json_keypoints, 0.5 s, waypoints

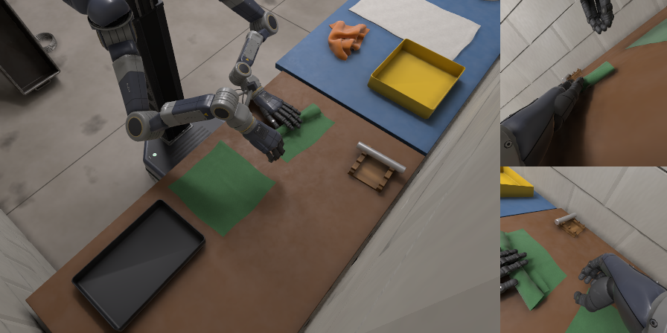R 633 -120 957, 0 18 -98, 97 24 4, 24, tips 15 27 124, 21 66 125, 4 66 125, -12 67 122, -28 69 109. L 542 40 820, 50 -4 -86, -87 0 -50, 29, tips 55 -104 74, 27 -143 97, 4 -153 102, -17 -145 97, -40 -125 82. Base. Camera 998 -641 1910, -33 39 -86, 75 66 0
{"right": {"points": [633.5, -141.9, 1075.0, 611.8, -125.5, 956.1, 654.6, -115.1, 957.9], "thumb": [15.2, 27.2, 124.3], "index": [21.2, 65.9, 125.5], "middle": [3.9, 66.5, 125.4], "ring": [-12.3, 66.8, 121.9], "little": [-27.8, 68.7, 109.2]}, "left": {"points": [482.4, 44.7, 924.0, 521.1, 39.6, 807.9, 563.7, 39.6, 832.5], "thumb": [55.4, -103.9, 73.9], "index": [26.6, -143.2, 97.2], "middle": [4.3, -153.0, 102.1], "ring": [-17.1, -144.8, 97.1], "little": [-40.5, -125.5, 81.8]}, "base": [0.0, 0.0, 0.000]}

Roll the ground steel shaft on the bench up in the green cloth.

{"right": {"points": [634.6, -141.8, 1074.5, 612.8, -125.3, 955.6, 655.5, -115.0, 957.3], "index": [21.2, 65.8, 125.5], "middle": [4.0, 66.2, 124.9], "ring": [-12.3, 67.0, 121.9], "little": [-28.0, 69.0, 108.9]}, "left": {"points": [534.0, 44.9, 920.1, 571.0, 38.4, 803.5, 613.7, 38.4, 827.3], "thumb": [55.2, -103.8, 74.2], "index": [26.6, -142.7, 97.1], "middle": [4.2, -153.4, 102.1], "ring": [-18.4, -141.0, 101.8], "little": [-39.6, -120.4, 87.0]}, "base": [0.1, 0.0, 0.000]}
